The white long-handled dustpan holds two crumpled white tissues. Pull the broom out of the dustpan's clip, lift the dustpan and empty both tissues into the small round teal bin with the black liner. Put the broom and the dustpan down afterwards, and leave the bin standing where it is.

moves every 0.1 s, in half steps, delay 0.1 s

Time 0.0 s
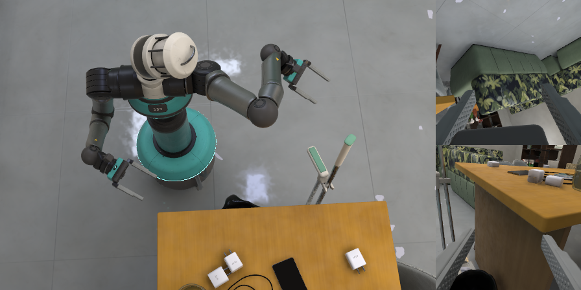C569 R420923372587515452452498412080e366947460 L573898451578554468552473581080e517845407

hold
E490498
E465494
E433489
E406485
E396484
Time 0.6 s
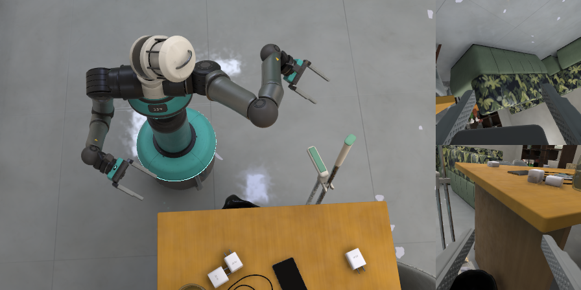C569 R420923372587515452452498412080e366947460 L573898451578554468552473581080e517845407

E406485
E434490
hold
hold
hold
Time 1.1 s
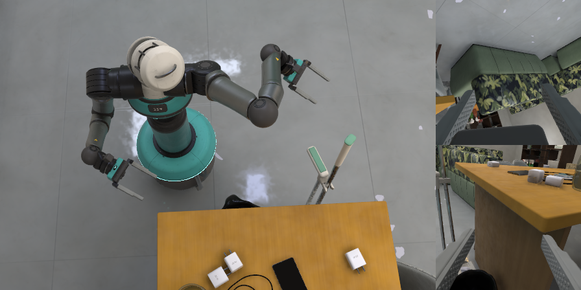C569 R420923372587515452452498412080e366947460 L573898451578554468552473581080e517845407

hold
hold
hold
R506498499503498502500 L520496513507500497500
R514494497508498503500 L543492529515498496500
R528486494513494506500 L568488545522496493500
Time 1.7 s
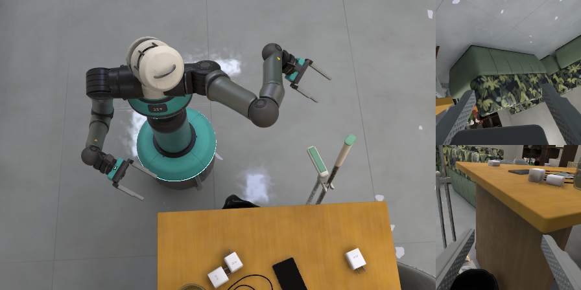C569 R421923372587516453453499412080e365947459 L576898453578555471551469580080e518845407

R537482491521492509500 L585482556527494492500
R545480489524492511500 L593476559530492491500
R547478491524490511500 L594470558530490491500e524524514
R547478491524490511500 L596464554529486493500e522520514
R550478490524490511500 L595458549527484492500
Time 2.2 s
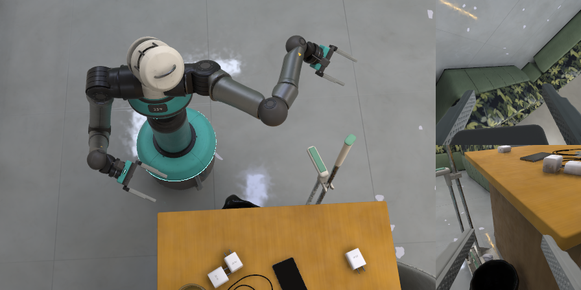C569 R432917370588532465460513409080e364946439 L600892468583554490544446572080e525852411

R557478490524490511500 L595450537528484490500
R562476490523490513500 L593442526528482490500
R568476492521490512500e550466413 L589438504528478490500
R571478494521490509500e558466428 L578440480525476488500
R575482495517490507500e558466442 L564452451524474485500
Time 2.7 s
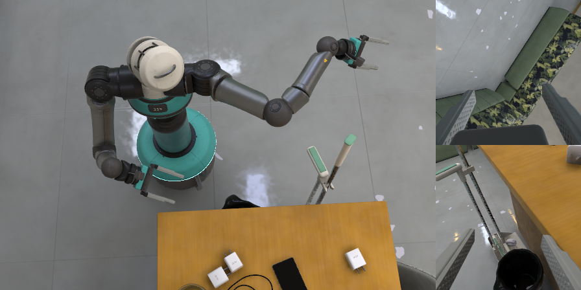C569 R449911367586547483466529410080e373938413 L625877474587547518527426562080e530859413

R579486497511490505500e558468457 L550472432524474482500
R580490498505492503500e556476470 L532502427522476478500
R583492502502494501500e553482482 L514528435520476477500
R583498505497496498500e549490494 L501544452519480474500
R582502507492496494500e547498505 L493550471518484473500
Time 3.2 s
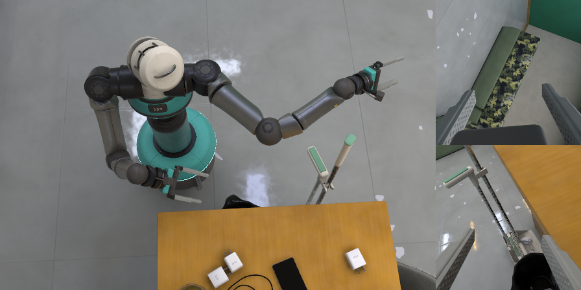C569 R474908367586551493473534410080e391929402 L634878456586521547496411546080e522877401

R581506508489496491500 L487552494517488471500
R583508509488498489500 L486548503518494469500
R582512511484500487500 L483542511518500469500
R580512513481500485500e524510521 L483534515518506469500e475626555
R579514512479500484500e515508517 L484526516519512472500e476612565
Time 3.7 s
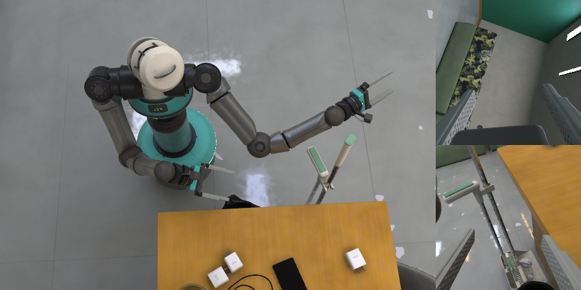C569 R494910370590542490477526406080e400931405 L631889455586491551472409531080e517906405

R579516512479500484500e511506512 L486522510518518476500e476604583
R578518513478500483500e507502504 L487518506519522479500e475592589
R572516514479502484500e506498499 L487516501518526483500e475578596
R551512510484502487500e504496498 L489516495518530488500e476562594
R530506506491500492500e502496497 L491516489518530491500e478550594
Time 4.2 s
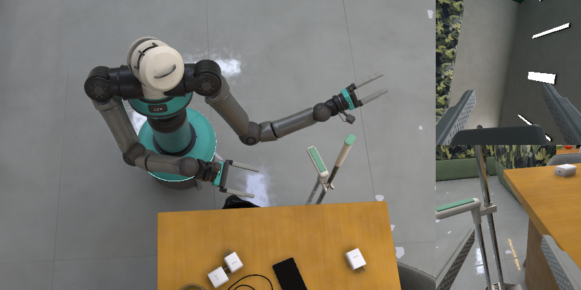C569 R516915373595525482479509403080e403931408 L627896456590465526459411523080e508936432

Re499498497 L489518483518532495500
R502500501 L487520479516534498500e478528577
L485522476516532501500e479520560
L484524470517532504500e482514553
L481528468516534506500
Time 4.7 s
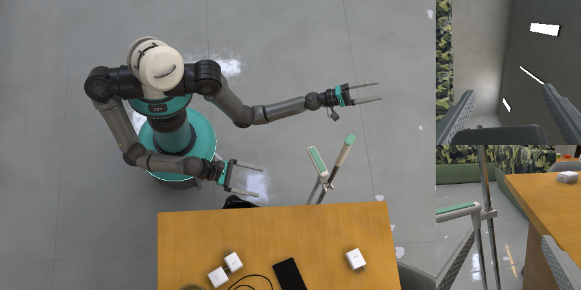C569 R517915374596524482480508402080e404931407 L623902450593463491465408520080e503943451

L478530468514534507500
L476532465513532509500e483506561
L474534463513532509500
L469536463515532510500
L465534462513532509500
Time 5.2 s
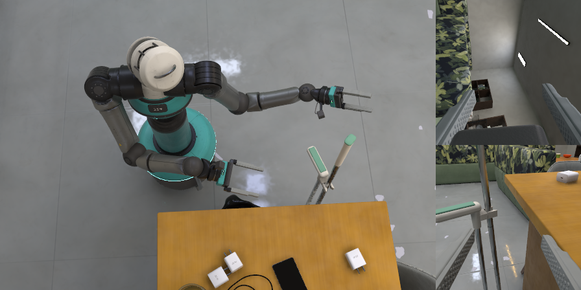C569 R517915374595524482480508402080e403931407 L617910442588473462477404517080e499944463

L458536462512534511500
L455538463512534511500
L452534463513534509500
L448534463513534509500
L441534466512534508500
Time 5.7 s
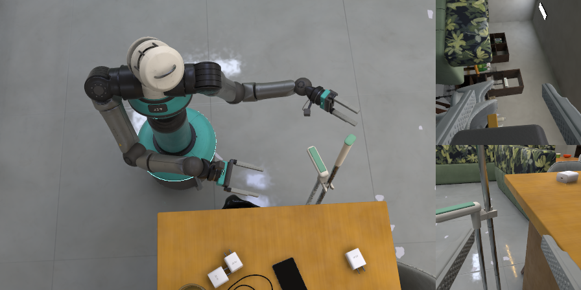C569 R517915374595524482480508402080e404931407 L603921430572488431492401509080e494943476

L437532468510536507500
L435528468508536506500
L431526471508536506500
L427522473507536504500
L425520476505538503500
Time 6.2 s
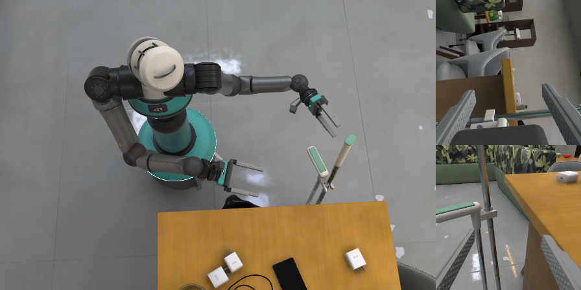C569 R517915374595524482480508402080e404931407 L586928423548497412499400502080e491942482

L422516480503538502500
L423514485502536501500
L436510488501530498500
L455506492501522498500
L476502496
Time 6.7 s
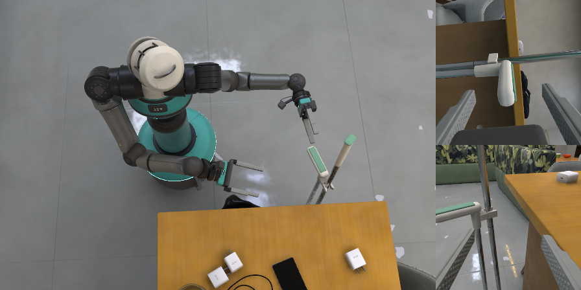C569 R517915374595524482480508402080e404931407 L567932419519500402500400500080e489941486

hold
hold
hold
hold
L503500488
L503500473500500500492
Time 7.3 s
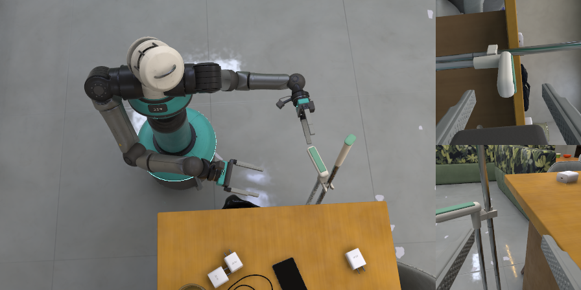C569 R517915374595524482480508402080e404931407 L565932418516500401500400500080e489940487

L504498457
L506498444500500500487
L507500435
L509500436500500500492
L510500442
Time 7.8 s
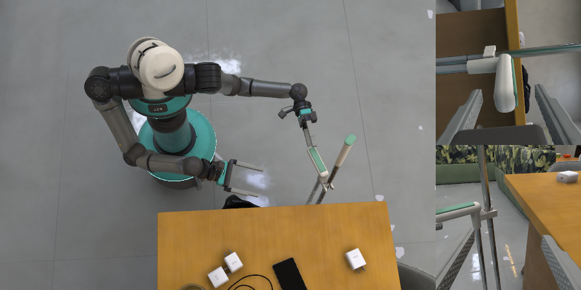C569 R517915374595524482480508402080e404931407 L566932404516500401500400500058e493942480

L508500448500500500497
L507500461
L504502476
L502500489
hold
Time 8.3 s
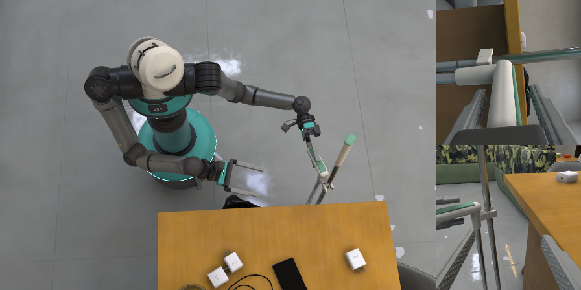C569 R517915374595524482480508402080e404931407 L568932393516500401500400500052e496943475

L500500500
L500500500500500500460
L500500500500500500460
L500500500500500500460
L500500500500500500460
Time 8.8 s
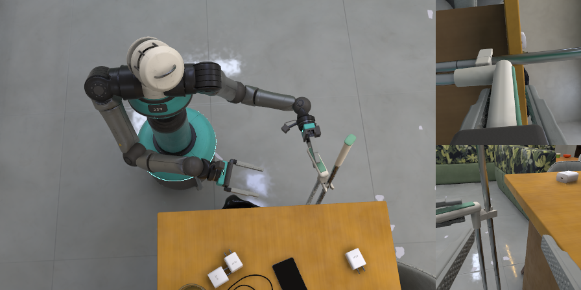C569 R517915374595524482480508402080e404931407 L568932393516500401500400500035e496943475

hold
hold
hold
hold
hold
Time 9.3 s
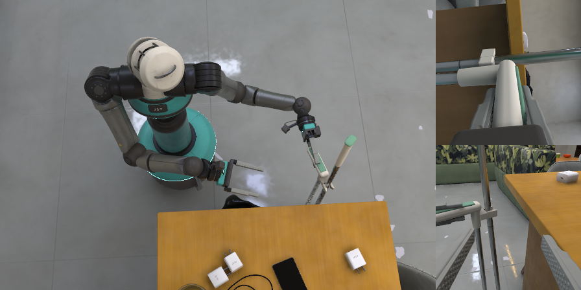C569 R517915374595524482480508402080e404931407 L568933393516501401500400499026e496943475

hold
L499494502
L499492502
hold
hold
hold
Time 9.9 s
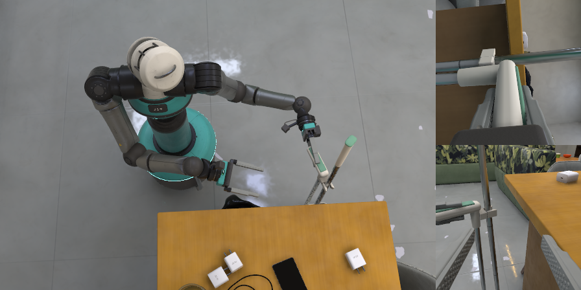C569 R517915374595524482480508402080e404931407 L568932393516502401500400498026e496943476

L497494498
L491494499
L475492498496500495500
L460490495497500493500
L443488491497500491500
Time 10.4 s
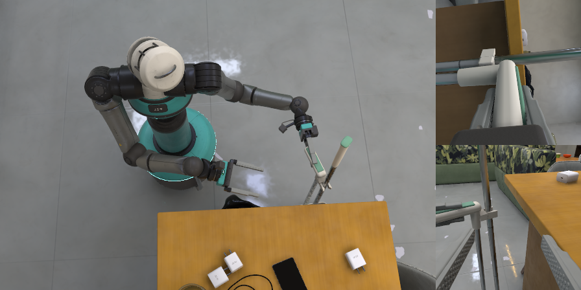C569 R517915374595524482480508402080e404931407 L565932393516502401499400498026e494943476

L428486488496502488500
L420488487497502486500
R502500501500500500496 L418490489497502486500
R510500499e503494495 L417492488497502486500
R516502498e506490492 L422494487497504486500
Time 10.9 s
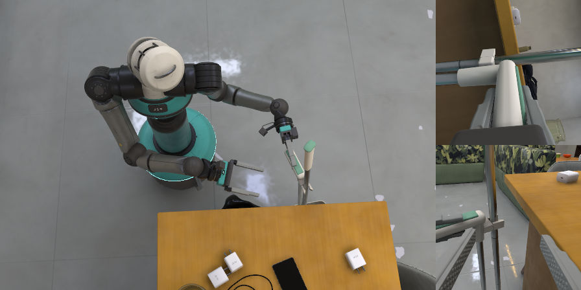C569 R519915374595524482480508402076e404930407 L543930390517501402487401497026e474946479

R511500498e504492493 L449494490e468492519
Le505484539
Le525480545
Le528480545
Re494496491 Le520484535
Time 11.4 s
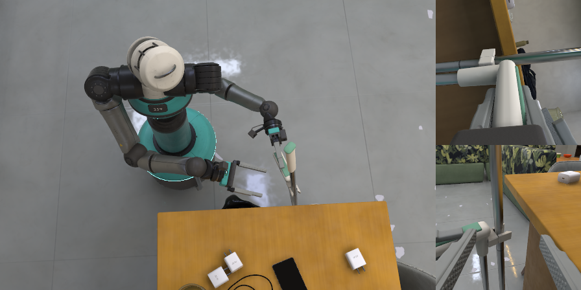C569 R520916373595524482480509402076e405929406 L537930389515499401486401498026e474941488

Re483484475
Re477474466
Re477472463 L498494499496500492500
R508500498500500500491e488468468 L485496497495500489500
R528504494e513470480 L454496493496500485500
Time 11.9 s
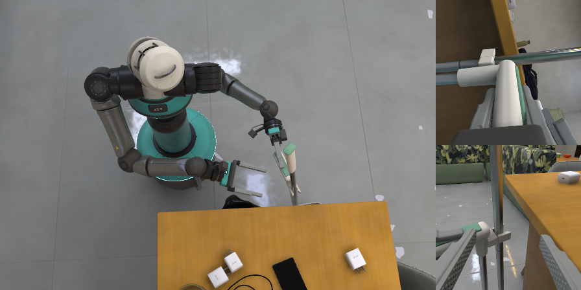C569 R520916373595524482480508402076e401924399 L537930389516501401485401497026e476940491

R544506496498500499485e533476493 L436496491497500483500
R548510493 L441498492496500488500
R546508492500500500491 L458496494497502491500
R540510493 L477494494
R532508495500500500497 L491494496
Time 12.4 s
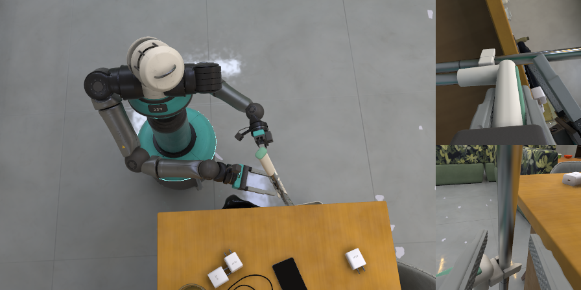C569 R533918371596524482480508402050e411917397 L523930387516500401477403496026e463939491

R519504496
R511502498e508488496 L498494499496500492500
hold
L498494499497500491500
hold
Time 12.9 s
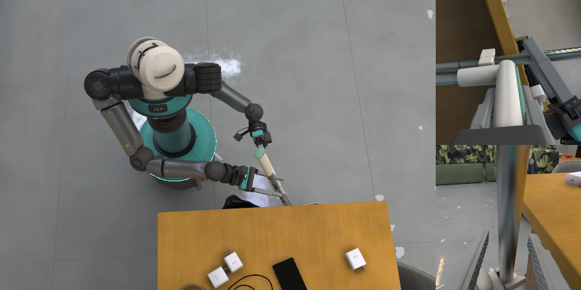C569 R536919371596523482480508402047e414914397 L523931387516500401477403497026e463940491

R499498502500500500460
R500500500500500500460
R498500499500500500460
R500500500500500500463
R499498502
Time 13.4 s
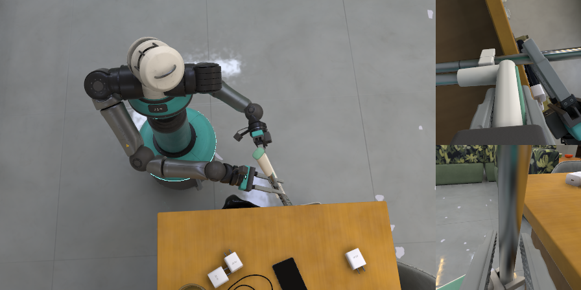C569 R536919371596524482480508402023e414914397 L523931387516500401477403497026e463940491

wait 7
L499494497
hold
hold
L501494496496500492500
R500498500 L501496496494500491500
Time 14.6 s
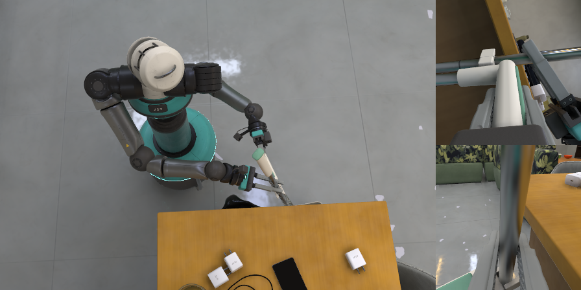C569 R536919371595524482479507402019e414914397 L523931387516500401476403496026e463940491

R501496498
R502494494 L498494499496500492500
R503492488
R504488483
R503482481
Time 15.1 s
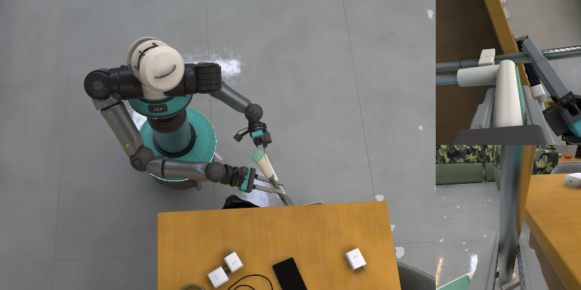C569 R537918369595524482480508402019e414913396 L523931387516499401475403496026e463940490

R502476479
R499458480
R492440483
R488424482
R486416481499500497500
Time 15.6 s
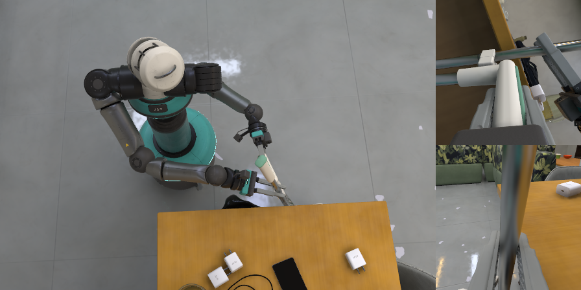C569 R536908363595525482480509402019e415903391 L523931387516499401475403497026e462940490

R487408484
R488404485
R489398491e499442483
R492392497e504436486 L500496500
R493388500499502494500e502426487
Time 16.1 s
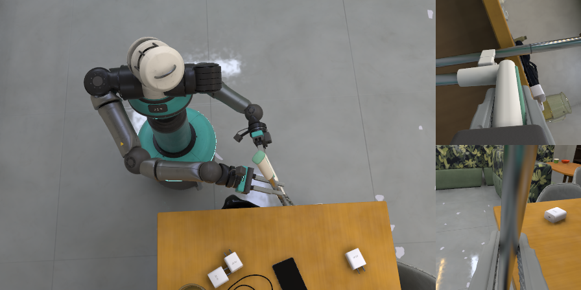C569 R533882360595525483480508402019e414888387 L523931387516499401474403497026e462940490

R493384500e500416493 Le498502496
R492384497e506416499
R492388502e507414504
R483398503e497426505
R467410502498504499500e484442502
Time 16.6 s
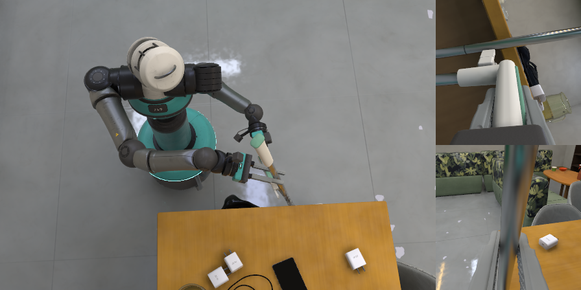C569 R532855360595524482480509402019e415869386 L523931387516499401475403497026e463940490

R443436503498510499500
R422458508498512499500
R402476507499514502500
R394490511501516506500
R387490514502516504500
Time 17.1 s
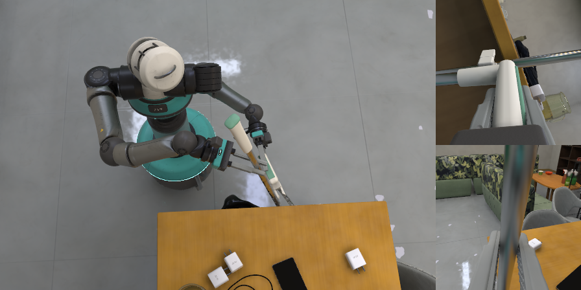C569 R515839362593524473471507405019e400859383 L523930387516498401475403498026e463940490

R387490514501516503500
R387490511502516504500
R389490512499516504500
R386490513501516503500
R386490513501518503500
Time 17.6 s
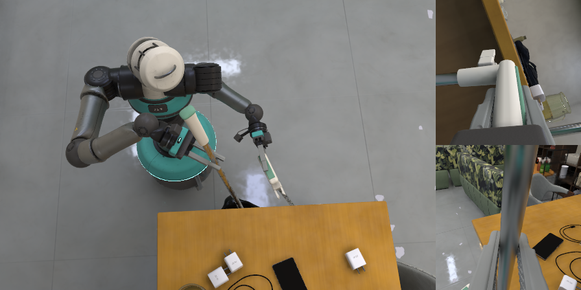C569 R484837365586530460456506410019e375856382 L523930387516498401475403498026e463940490

R386490513501518503500e425498520
R386490513501516503500e427502523
R386492513502516504500e425502529 L502496501
R386490513502518504500 L509496504499498497500
R385490515501518503500 L525488509497500501500
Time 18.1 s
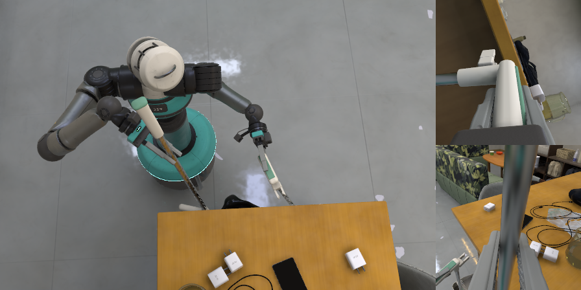C569 R453836369577534447442505419019e354856388 L523930387516498401474403498026e463940490

R384490512501516503500 L542480513494500501500
R386492506502514504500 L557478519493500503500
R387496500502514504500 L570478525495500504500
R390502489502512504500 L575478528498500506500
R390506477501508503500 L575480528497498508500
